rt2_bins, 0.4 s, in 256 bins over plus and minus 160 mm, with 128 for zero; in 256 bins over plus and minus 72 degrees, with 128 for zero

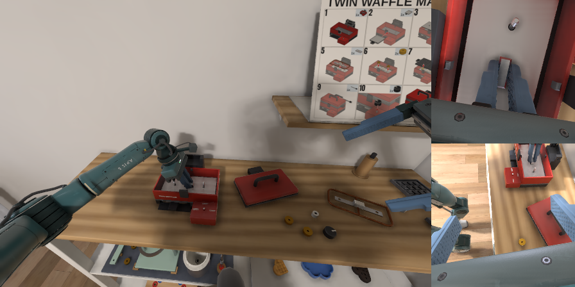R 312 -213 357, 15 74 -66, 96 4 26, 110. L 512 136 53, 0 -38 -93, -100 2 -1, 13. Base. Head 4 36. Camera 117 6 522, 81 6 -58, 7 -100 0

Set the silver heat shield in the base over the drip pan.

0 128 128 128 128 128 128 0 128 128 126 128 128 128 255 128 128 128 128 128
